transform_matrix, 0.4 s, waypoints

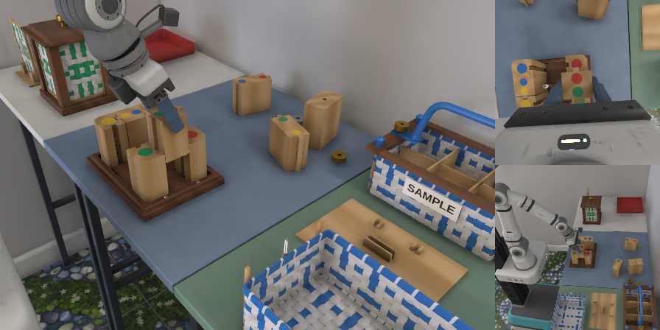R 456 65 156, 42 2 -91, 7 -100 0, 52. Base. Camera 164 -538 517, 50 65 -57, 80 -60 2
matrix: 0.905 0.067 0.421 0.456 0.062 -0.998 0.025 0.065 0.422 0.004 -0.907 0.156; gripper: 0.052
base: 0.000 0.000 0.000

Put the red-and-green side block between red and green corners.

matrix: 0.905 0.067 0.421 0.456 0.062 -0.998 0.025 0.065 0.422 0.003 -0.907 0.105; gripper: 0.043
